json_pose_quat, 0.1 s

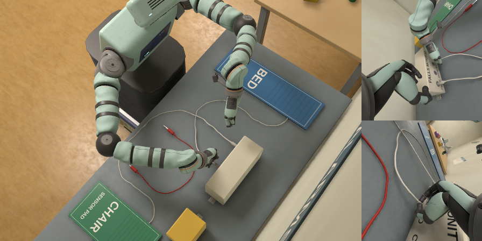R 633 -225 834, 31 0 -95, 0 100 0, 0, tips 15 30 90, 16 44 92, 6 38 53. L 611 -85 986, 18 9 -98, -45 89 0, 14, tips 14 -21 90, 14 -59 91, 5 -36 62. Base. Camera 882 -588 2280, -30 27 -92, 77 64 -6
{"right": {"position": [0.633, -0.225, 0.834], "rotation": [0.159, -0.001, 0.987, -0.001], "gripper": 0.000, "thumb": [0.015, 0.030, 0.090], "index": [0.016, 0.044, 0.092], "middle": [0.006, 0.038, 0.053]}, "left": {"position": [0.611, -0.085, 0.986], "rotation": [0.097, -0.228, 0.969, 0.023], "gripper": 0.014, "thumb": [0.014, -0.021, 0.090], "index": [0.014, -0.059, 0.091], "middle": [0.005, -0.036, 0.062]}, "base": [0.000, 0.000, 0.000]}

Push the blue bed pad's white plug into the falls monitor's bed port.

{"right": {"position": [0.635, -0.224, 0.837], "rotation": [0.130, 0.003, 0.992, -0.003], "thumb": [0.016, 0.037, 0.087], "index": [0.018, 0.036, 0.088], "middle": [0.006, 0.037, 0.053]}, "left": {"position": [0.612, -0.085, 0.986], "middle": [0.006, -0.036, 0.062]}}
